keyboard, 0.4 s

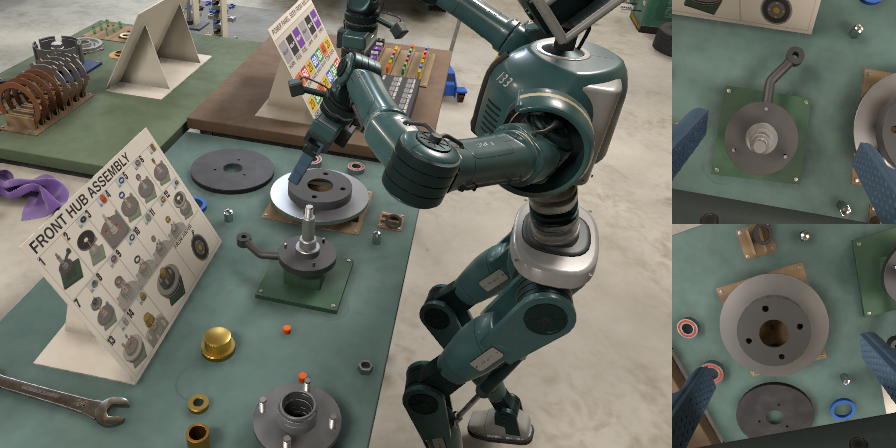R 73 498 1230, 0 100 0, -28 0 -96, 110. L -22 572 1018, -40 91 11, 29 1 96, 110. Base. Camera 845, 3 57 82, 100 -6 0

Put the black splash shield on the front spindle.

B 74 0 2.8
